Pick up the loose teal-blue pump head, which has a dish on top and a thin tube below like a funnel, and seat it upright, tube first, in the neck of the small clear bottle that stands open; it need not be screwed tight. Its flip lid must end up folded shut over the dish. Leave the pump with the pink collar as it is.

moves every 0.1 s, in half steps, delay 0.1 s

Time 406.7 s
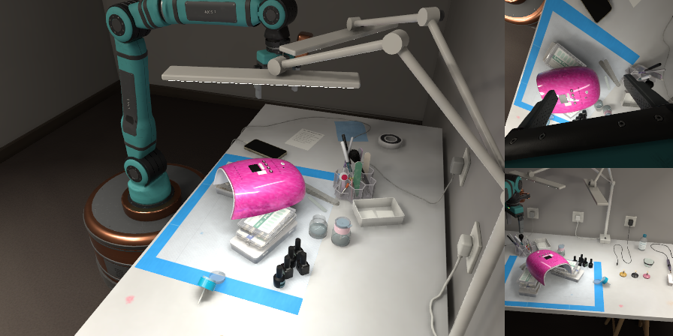C534 R514620529500600500591500542110

R497498501
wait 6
R500502494497500497500
R505510485494500492496
R513524468490500486500
R523540451486500480495
R535558427481500475500
R543570409478500471495
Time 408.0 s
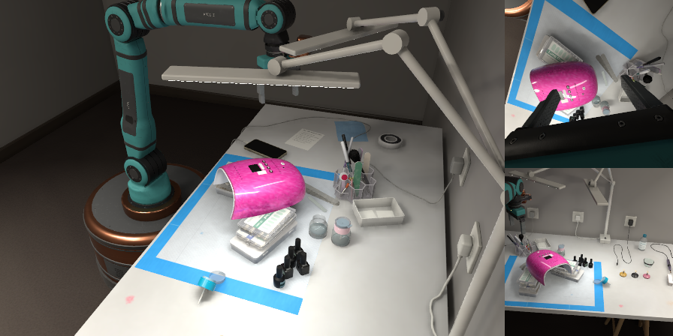C534 R516624525506600496591497542101

R547576398478500471500
R548576394481500475495
R547574391483500482500
R548572389487500489495
R546570387
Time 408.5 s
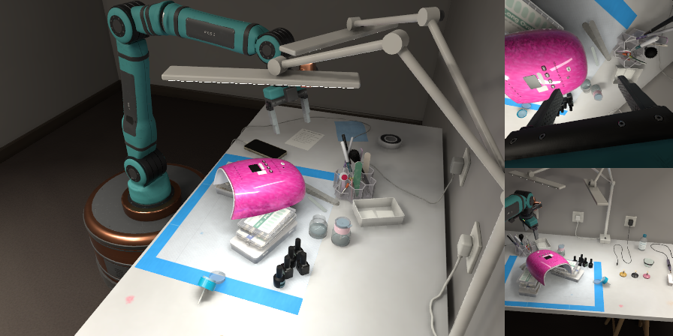C534 R526639505523596483589487543091

R546566387495498503496
R545564386501498511500
R544562388502500518496
R541564391508500522500
R536570400507500523500
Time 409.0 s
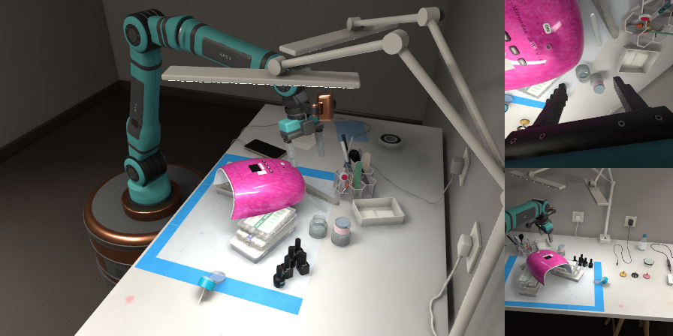C534 R535653482520596481589490544078

R529576421506500519500
R519580443504500514500
R511566468
R504548482
R500526494
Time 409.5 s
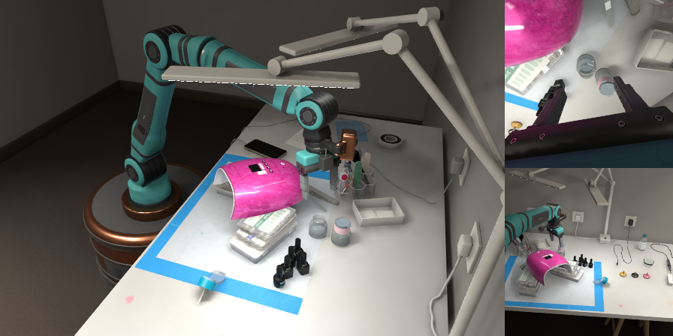C534 R541669466508599485590500544078

hold
hold
hold
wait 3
R497494501
hold
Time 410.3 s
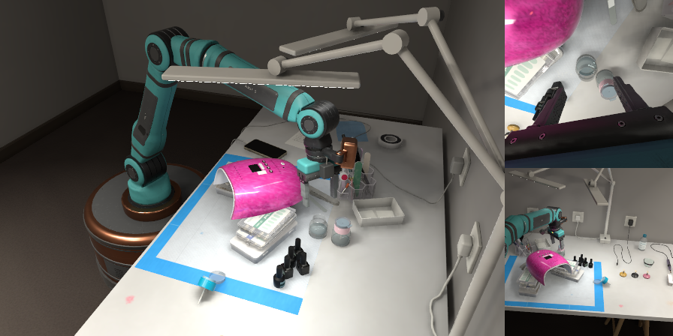C534 R542672465507599485590500544078

hold
R497494501
hold
hold
hold
R498506499500500500496
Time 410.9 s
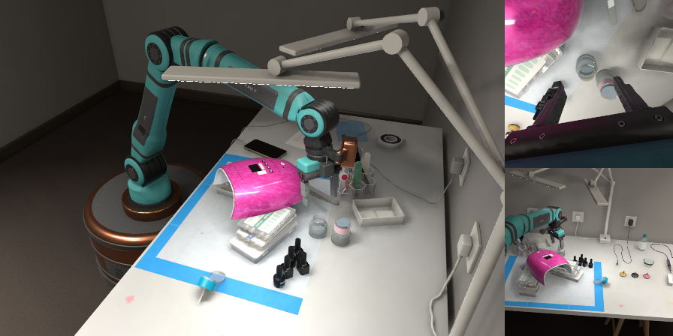C534 R542672465507599485590500544078

R497518497498500499488
R497538495
R498552493498500499492
R499562491
R499564491500500500497
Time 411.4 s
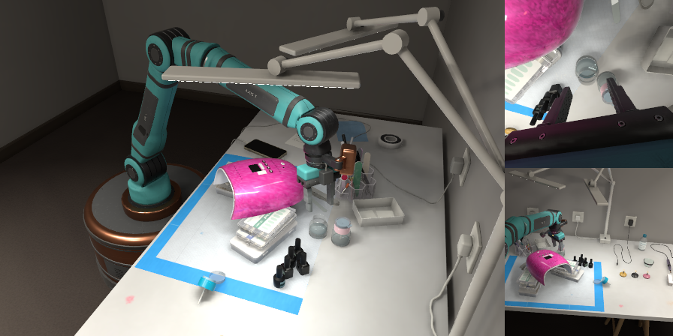C534 R542678464507598484590500544058

R499554491
R497540495
R497522497
hold
hold
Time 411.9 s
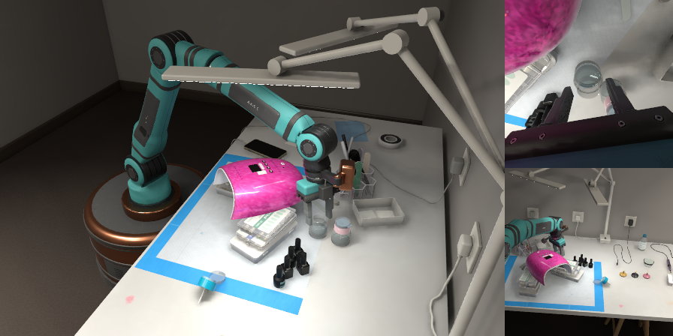C534 R542688463507598484590500544055

hold
R498498499501500498479
hold
hold
hold
R497496501
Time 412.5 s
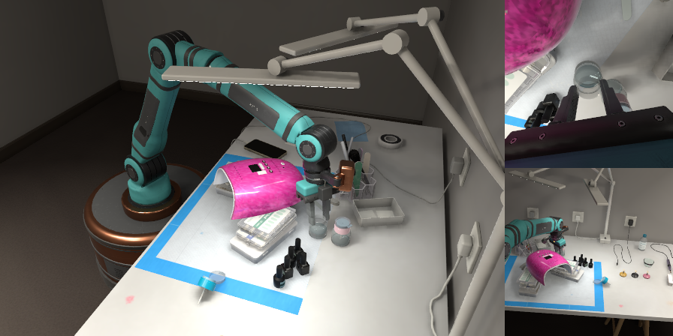C534 R542688463508598484590500544036

R499490502
R504480506
R515468513
R528462522
R545470534
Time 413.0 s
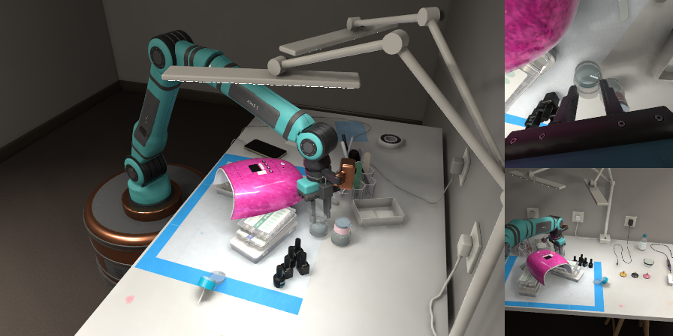C534 R542686463508598484590500544036

R559484543
R564496547
R561504546
R545512536500500500500
R528522522
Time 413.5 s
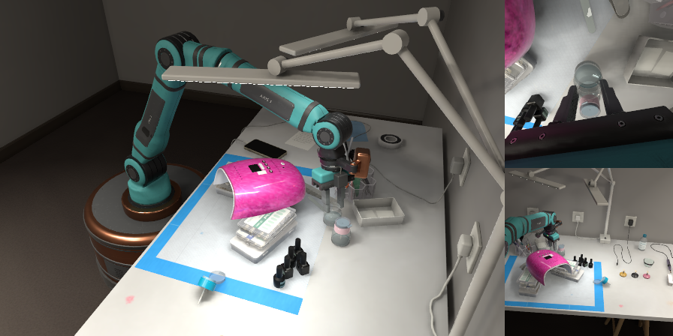C534 R554683471508598484590500544036

R513524513
R506522506
hold
R499504502
hold
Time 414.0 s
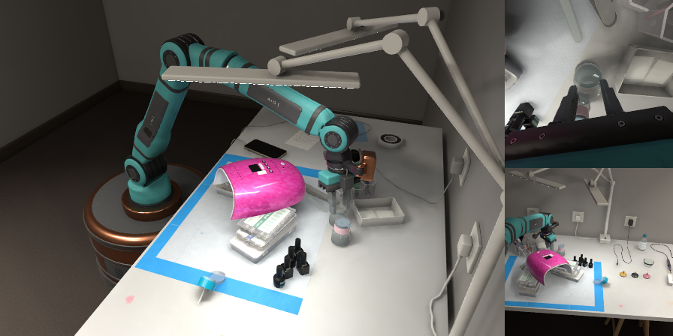C534 R558688474508598484590500544036

R497498501
hold
hold
R497498501500500500519
hold
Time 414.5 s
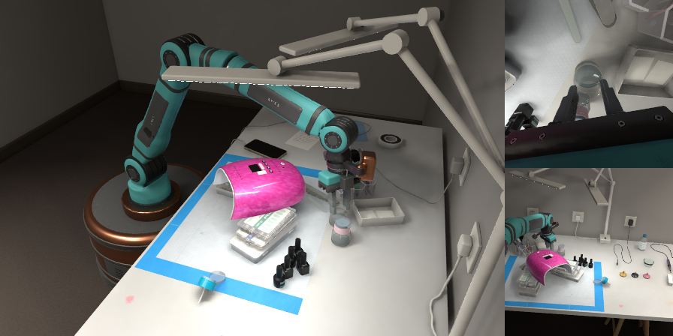C534 R558688474508598484590500544036

hold
hold
R497490501
R497480501
R497460503500500500509
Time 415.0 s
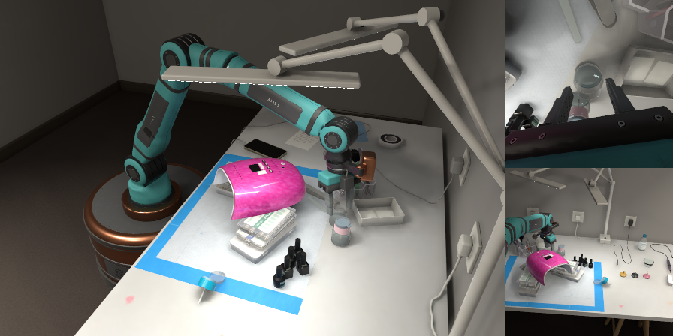C534 R558688474508598484590500544055

R492434506
R472424495496506499512
R439432473492516499500
R410454449487526500500
R388472433485534501500
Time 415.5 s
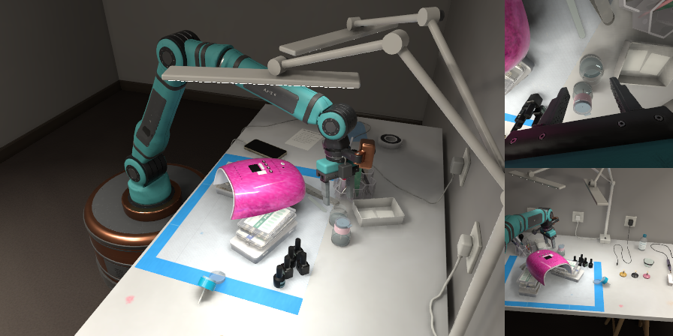C534 R555678474507598482591500541067

R379484426483536501503
R374488424483538501500
R372488421483538501500
R372490421483538501500
R372490421483538501500
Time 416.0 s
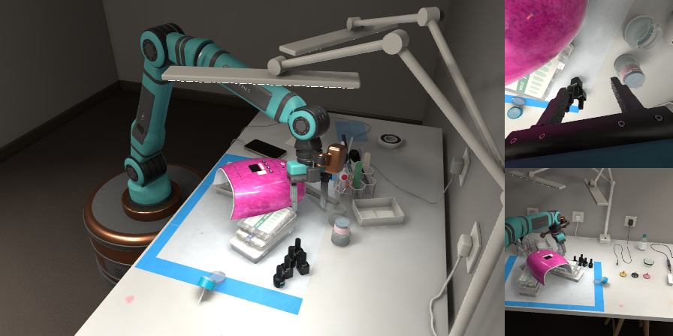C534 R531674459502596471598504517070

R372490423480538502500
R370490422480538502504
R372490423480538502500
R372488423483538501500
R372488423483538501500
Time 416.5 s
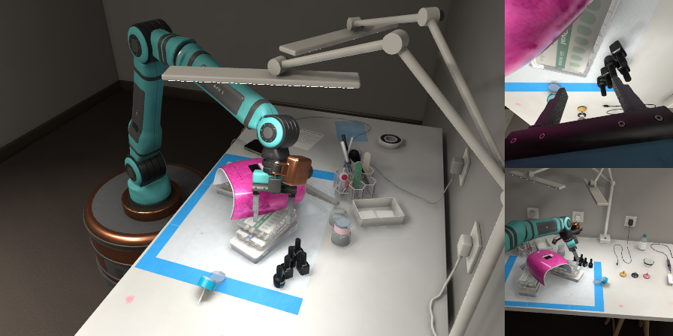C534 R503672441491591459599504487074

R372494421483538501500
R374502422480538502500
R388518426482536502503
R408538435485532501500
R433548448489524502500
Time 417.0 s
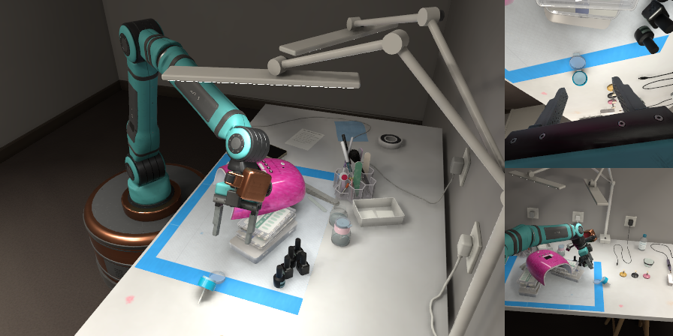C534 R480672427480586453593502464077

R460544463491516501500
R478530478493510502500
hold
R496504499
hold
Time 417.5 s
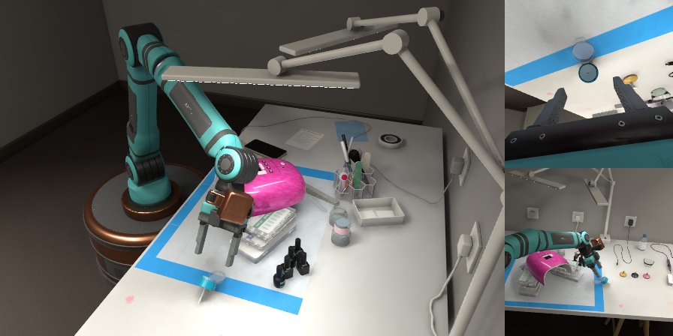C534 R471680420474583451588500453077

hold
hold
R497506497500500500497
R494516492501500498492
R489532482
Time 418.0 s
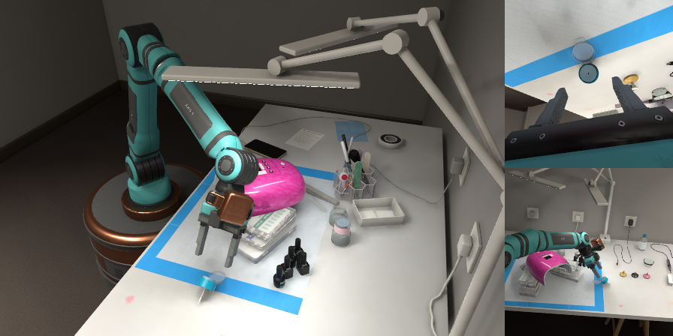C534 R471682419474583451588500453069

R486544474501500498495
R481552468
R481554468500500500497
R484544473
R487534481
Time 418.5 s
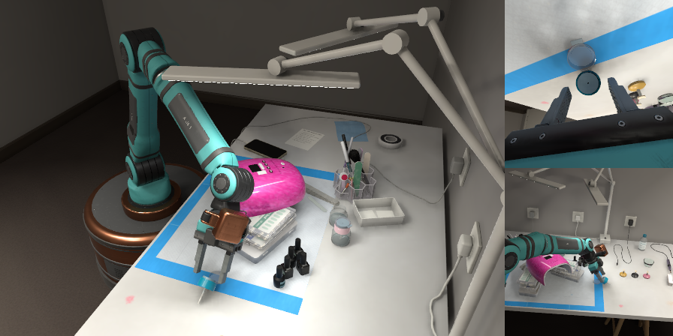C534 R468691414474583451588500453061

hold
R495508496
hold
R497498501500500500476
hold
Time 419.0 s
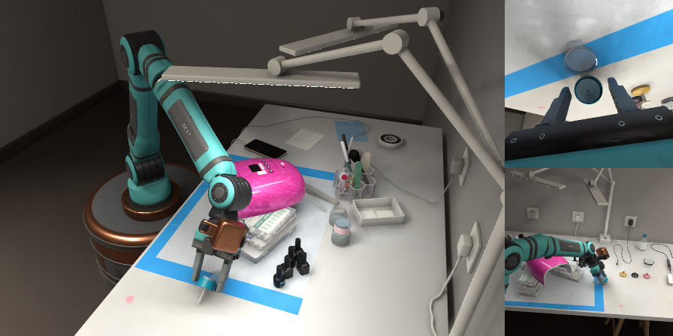C534 R467695412474583451588500453059

hold
hold
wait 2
R501486503503498499500
R505472504503496499500
R512444508505490497500
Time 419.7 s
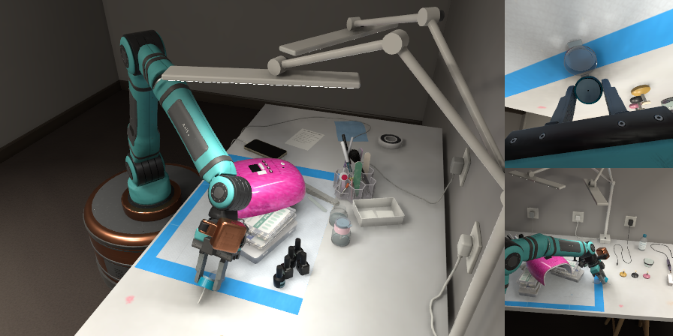C534 R467694412474584452588500453042

R522422516505482497500
R542408531509474497500
R563408544511466498500
R585422560516458497500
R599438569518454498500
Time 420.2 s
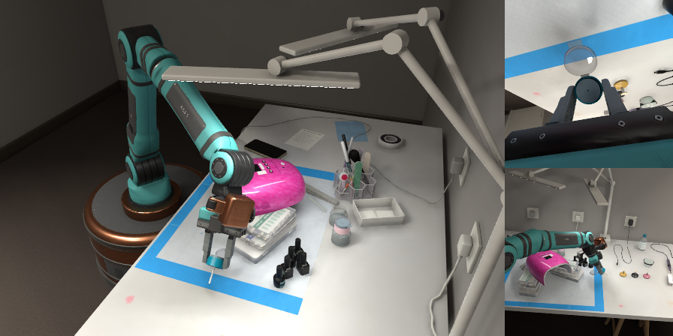C534 R475679417483587453595501467042

R606454574520454498500
R607462576522454499500
R607470576525456500500
R605476576529458501500
R602482572533462503500
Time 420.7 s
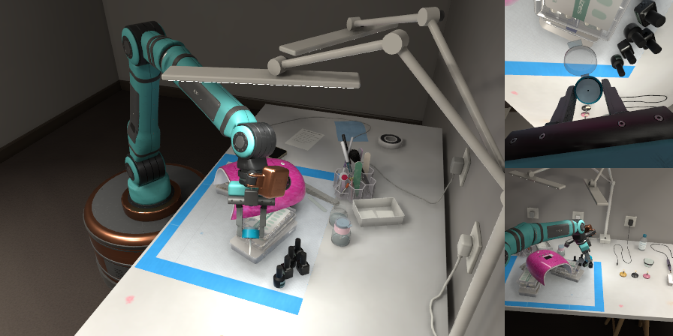C534 R496670432496593463600503499042

R598486571537464504500
R593490569538466506500
R590494566540468507500
R584496564541470510500
R583498562542472512500
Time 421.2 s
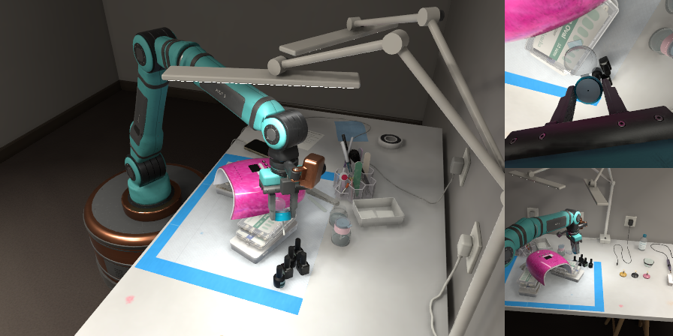C534 R516668445499599487597504524042

R579502560542474512500
R576504557544476515500
R572506556544478515500
R569506553543478517500
R562506548541480516500
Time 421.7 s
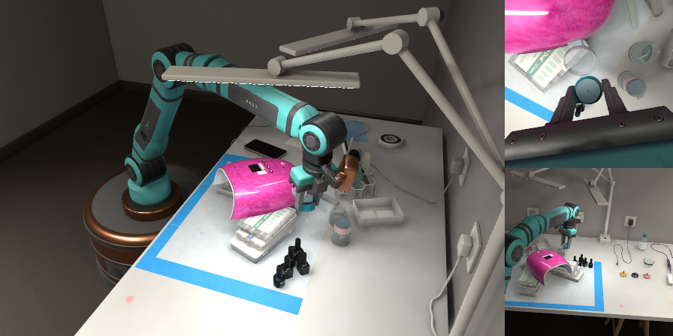C534 R532669457489598515590503543042

R554504541535484514500
R539502530528488510500
R525500521519492506500
R513498513511496504500
hold
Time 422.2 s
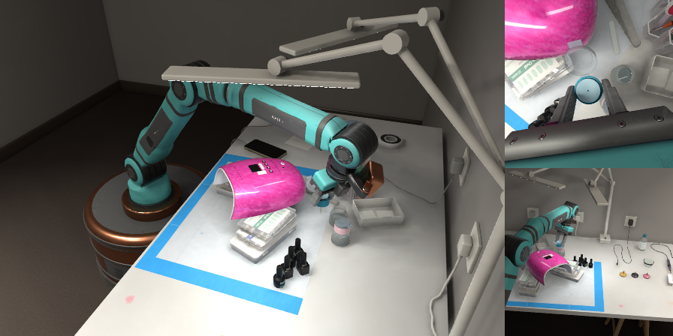C534 R542670464479592533585500552042

hold
hold
hold
R506498508
R516498516
R535498529
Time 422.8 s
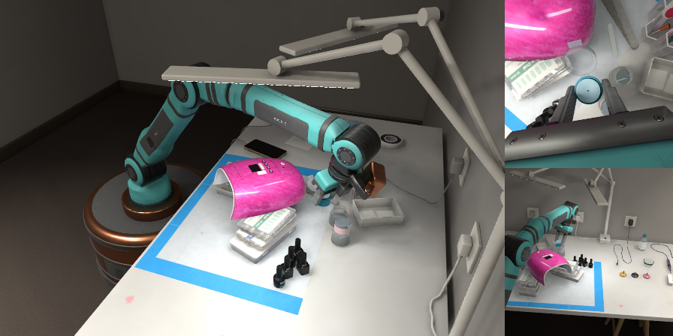C534 R543670464479591535585500552042

R550498538
R564498549
R570500555
R555520544
R535540529
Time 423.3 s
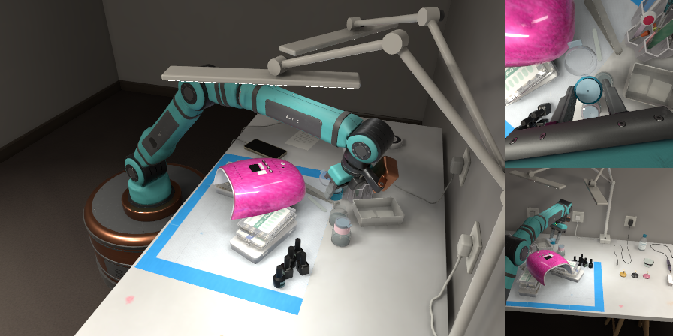C534 R553670472478591534585500552042

R513556511
R501558503
R497550501
R497538501
R497522501
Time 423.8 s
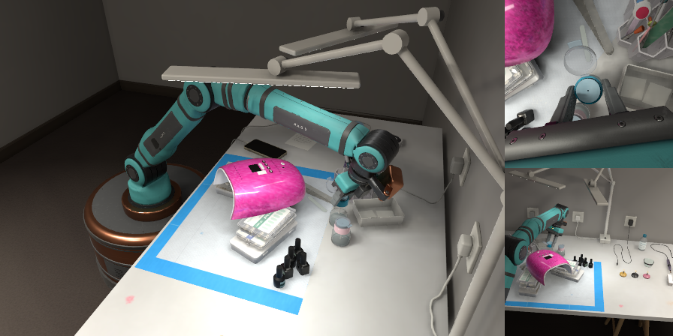C534 R558681475479591535585500552042

hold
hold
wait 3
R497500501
R497502501
R497506501
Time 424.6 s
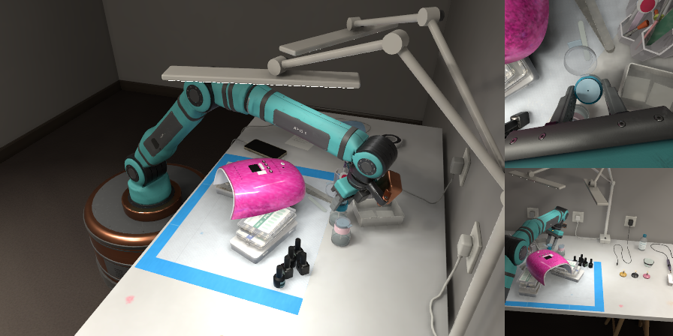C534 R558684475479591535585500552042

R498510499
R498512499
R497512501
R497512501
R497512501
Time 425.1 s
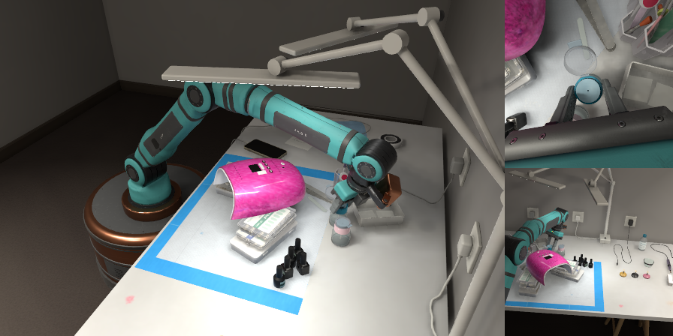C534 R558686475479591535585500552042

R497512501
R497496501
hold
hold
hold
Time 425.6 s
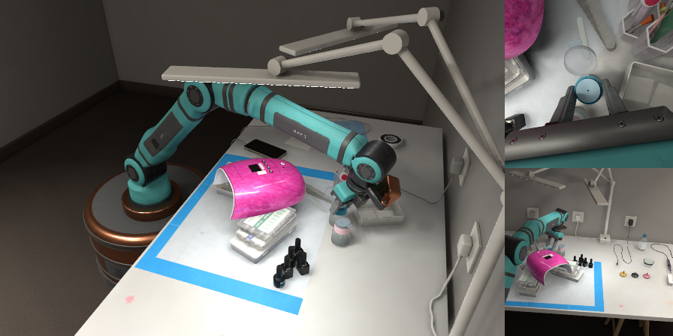C534 R558687475479591535585500552042

hold
hold
R498496499500500500510
R498496499500500500508
hold
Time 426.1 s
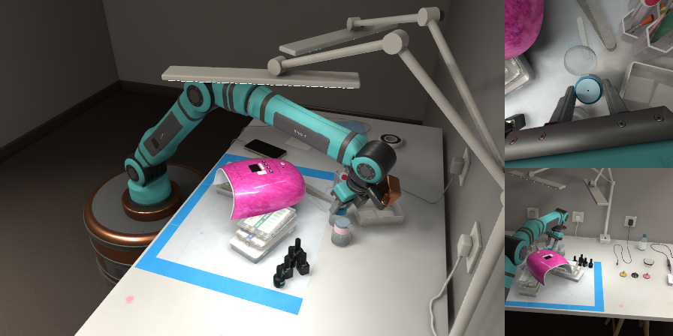C534 R558687475479591535585500552052

hold
R497494501
R497484503497500497500
R497468503491500495500
R496440505484500490500
R492420510475500485479
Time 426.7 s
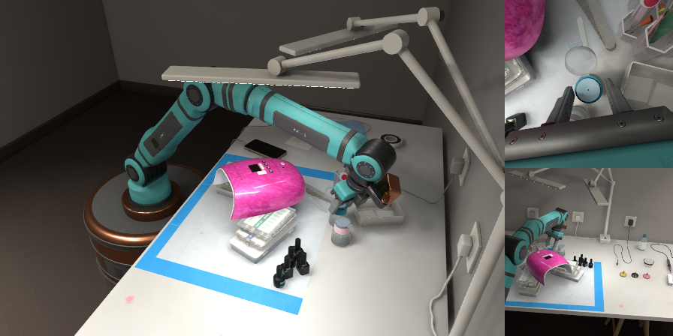C534 R558686475480592533585500552050

R478414533468500481500
R462422557463500477472
R452442575460500474500
R448466580458500473490
R451502576460500474500
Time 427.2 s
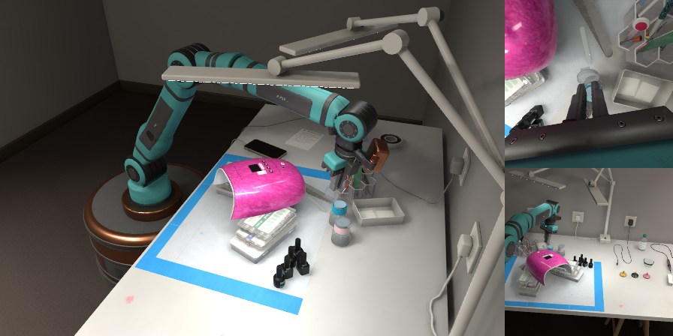C534 R553671482492599513585500552010

R457532564463498477500
R475556538470498482500
R490562511477500486500
R503550491486500491500
R510528482492500493500
